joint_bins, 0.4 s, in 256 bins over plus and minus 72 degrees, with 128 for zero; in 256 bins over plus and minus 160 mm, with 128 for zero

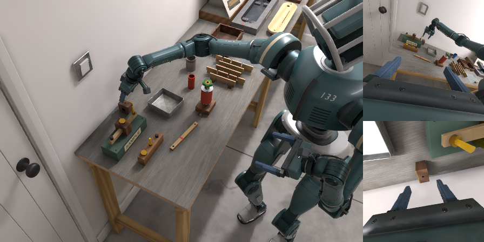R joints 58 64 -51 68 -125 83 -118, 518 -597 116, 17 -32 -93, 89 45 1, 66. L joints 20 6 1 142 -106 98 -5, 344 51 295, 27 -91 -31, -92 -34 20, 110. Torso joints 440. Base. Camera 932 402 1149, -38 -54 -75, -82 58 1

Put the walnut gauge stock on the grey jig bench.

127 128 128 126 128 126 127 153 128 128 128 128 128 128 128 255 128 128 128 128
